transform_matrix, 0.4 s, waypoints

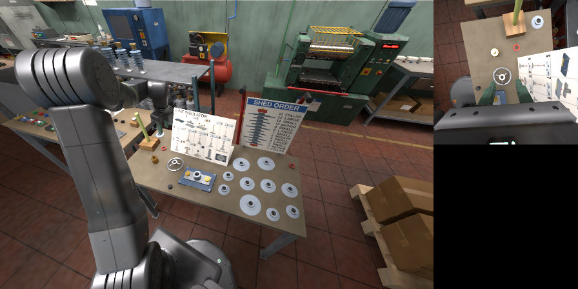R 403 -482 277, 20 2 -98, 12 -99 1, 43. Base. Head -62 45. Camera -131 -74 763, 33 -63 -71, -89 -46 0
matrix: 0.971 0.123 0.205 0.403 0.122 -0.992 0.019 -0.482 0.205 0.006 -0.979 0.277; gripper: 0.043
base: 0.000 0.000 0.000
head: -1.089 0.784

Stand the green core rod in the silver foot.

matrix: 0.951 -0.099 0.294 0.532 -0.093 -0.995 -0.035 -0.497 0.296 0.006 -0.955 0.340
